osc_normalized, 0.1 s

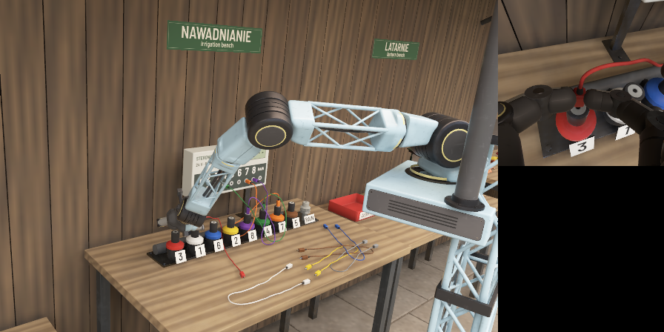R 894 157 155, 71 -50 -50, -56 -83 4, 7, tips 0 -17 157, 30 96 176, 0 13 159, -30 95 176. Camera -219 1374 868, 53 -80 -28, -82 -57 8

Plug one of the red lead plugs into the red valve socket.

[0.001, 0.001, -0.010, -0.003, -0.006, 0.000, 1.00, 0.000, 0.000, 0.000, 0.000, 0.000, 0.000, 0.000, 0.000, 0.000, 0.000, 0.000, 0.000]
